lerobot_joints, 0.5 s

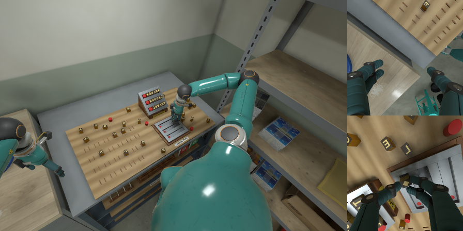R joints 79 103 -79 127 -96 65 84, 381 -388 910, 16 -5 -99, -78 61 -16, 12, tips 0 -15 145, 12 17 147, -12 10 145. L joints 106 64 -79 88 -76 91 -113, 525 220 1032, 0 0 -100, -94 -33 0, 93, tips 0 56 145, 12 -54 147, -12 -54 147. Torso joints 463. Base. Camera 82 196 1657, 30 -59 -75, -80 -58 14
{"right_j1.pos": 78.8, "right_j2.pos": 102.8, "right_j3.pos": -78.7, "right_j4.pos": 127.2, "right_j5.pos": -96.1, "right_j6.pos": 64.6, "right_j7.pos": 84.2, "right_grip.pos": 9, "right_thumb_x.pos": 0.0, "right_thumb_y.pos": -15.3, "right_thumb_z.pos": 144.7, "right_index_x.pos": 11.5, "right_index_y.pos": 17.5, "right_index_z.pos": 146.8, "right_middle_x.pos": -11.5, "right_middle_y.pos": 10.0, "right_middle_z.pos": 144.5, "left_j1.pos": 106.1, "left_j2.pos": 64.0, "left_j3.pos": -79.2, "left_j4.pos": 88.4, "left_j5.pos": -76.5, "left_j6.pos": 90.9, "left_j7.pos": -113.3, "left_grip.pos": 73, "left_thumb_x.pos": 0.0, "left_thumb_y.pos": 55.7, "left_thumb_z.pos": 145.4, "left_index_x.pos": 11.5, "left_index_y.pos": -54.0, "left_index_z.pos": 146.8, "left_middle_x.pos": -11.5, "left_middle_y.pos": -54.0, "left_middle_z.pos": 146.8, "t1.pos": 462.9, "forward.pos": 0.0, "left.pos": 0.0, "turn_left.pos": 0.0}

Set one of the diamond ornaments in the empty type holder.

{"right_j1.pos": 81.0, "right_j2.pos": 99.5, "right_j3.pos": -82.1, "right_j4.pos": 120.5, "right_j5.pos": -89.1, "right_j6.pos": 67.4, "right_j7.pos": 77.8, "right_grip.pos": 0, "right_thumb_x.pos": 0.0, "right_thumb_y.pos": -8.7, "right_thumb_z.pos": 143.2, "right_index_x.pos": 11.5, "right_index_y.pos": 8.7, "right_index_z.pos": 143.7, "right_middle_x.pos": -11.5, "right_middle_y.pos": 9.9, "right_middle_z.pos": 144.5, "left_j1.pos": 105.7, "left_j2.pos": 63.8, "left_j3.pos": -79.3, "left_j4.pos": 88.3, "left_j5.pos": -76.5, "left_j6.pos": 90.7, "left_j7.pos": -113.4, "left_grip.pos": 74, "left_thumb_x.pos": 0.0, "left_thumb_y.pos": 55.9, "left_thumb_z.pos": 145.1, "left_index_x.pos": 11.5, "left_index_y.pos": -55.2, "left_index_z.pos": 146.7, "left_middle_x.pos": -11.5, "left_middle_y.pos": -55.2, "left_middle_z.pos": 146.7, "t1.pos": 464.3, "forward.pos": 0.0, "left.pos": -0.2, "turn_left.pos": 0.0}
